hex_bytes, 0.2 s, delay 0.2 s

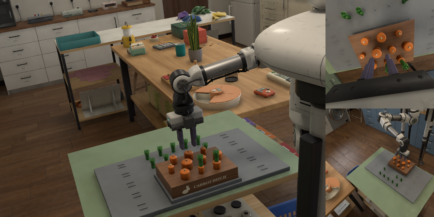R 10 621 1123, 1 100 0, 94 0 34, 32. Base. Camera 784, -5 39 92, 99 12 0

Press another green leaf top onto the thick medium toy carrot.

A6D7589AB800800800B57800800800
